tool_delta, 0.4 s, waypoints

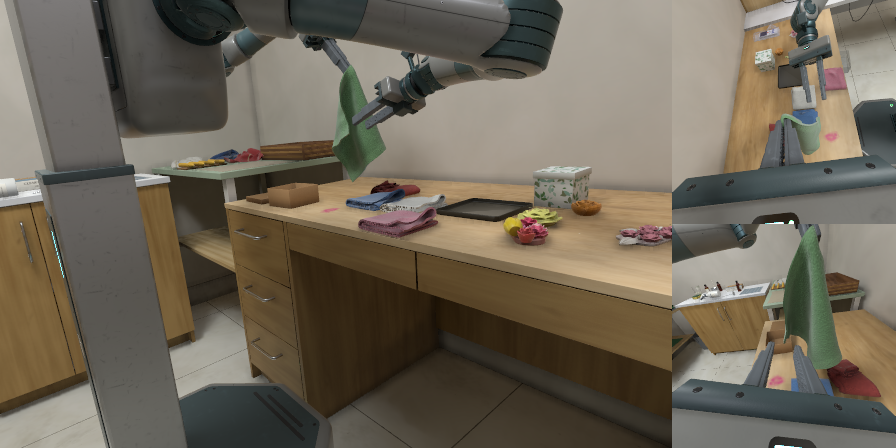R 75 -11 1123, -63 37 68, 77 27 57, 36. L 49 -165 1264, 51 80 -31, -69 16 -71, 3. Base. Camera 962, -2 23 97, 100 9 0

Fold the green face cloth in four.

R508502560500500500496 L499499500500500500501
